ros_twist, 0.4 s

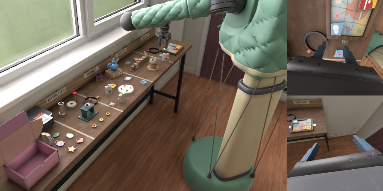R 658 -284 233, 74 34 -59, 56 -79 25, 110. L 732 197 61, 0 -1 -100, -87 -49 0, 55. Base. Camera -1008 1116 927, 75 -33 -57, -38 -93 4

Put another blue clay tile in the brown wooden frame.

right_twist: {linear: {x: 0.000, y: 0.002, z: 0.001}, angular: {x: 0.00, y: 0.00, z: 0.00}}
right_gripper: {position: 0.110}
left_twist: {linear: {x: -0.128, y: 0.176, z: 0.063}, angular: {x: -0.04, y: -0.02, z: -0.42}}
left_gripper: {position: 0.055}
cmd_vel: {linear: {x: 0.000, y: 0.000}, angular: {z: 0.000}}
